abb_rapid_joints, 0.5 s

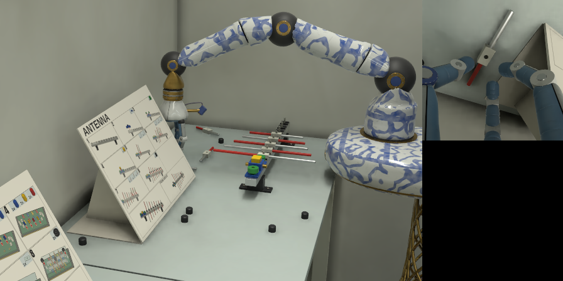R joints -4 64 15 53 -8 64 -77, 669 135 64, -1 10 -100, -1 99 10, 30, tips 0 -34 147, 15 9 147, -15 9 146. Torso joints 593. Base. Camera 80 1830 713, 25 -91 -33, -96 -27 2
MoveAbsJ [-3.7,63.7,14.9,53.2,-8.4,63.9,-76.7], vmax, fine, tool0;
g_MoveTo 30.1;
Set_thumb [0.0,-34.2,146.6];
Set_index [15.0,8.7,146.5];
Set_middle [-15.2,8.8,146.4];
Set_torso [592.7];
Set_base [0.0,0.0,0.0];

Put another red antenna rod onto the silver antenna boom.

MoveAbsJ [-4.3,67.7,14.5,53.3,-8.9,59.5,-76.4], vmax, fine, tool0;
g_MoveTo 30.4;
Set_thumb [0.0,-34.6,146.8];
Set_index [15.2,8.7,146.5];
Set_middle [-15.0,9.1,147.1];
Set_base [-0.1,0.1,0.0];
